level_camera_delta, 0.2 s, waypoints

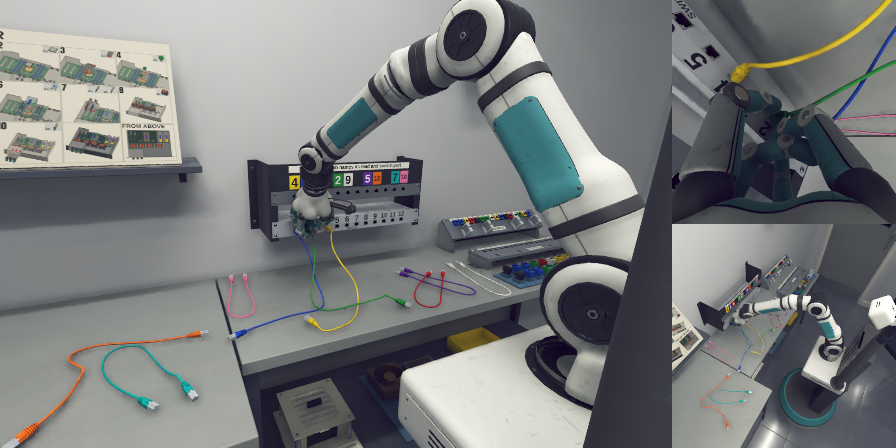R -66 282 927, -11 86 50, -93 9 -35, 21, tips 0 -18 141, -14 5 115, 9 13 146, -16 15 146, 20 7 90. Base. Camera 1308, 0 27 96, 100 -2 0

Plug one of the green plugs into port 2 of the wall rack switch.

R501490494498500499497t500499501i495501492m500500500r508497499l499499504 B500500500
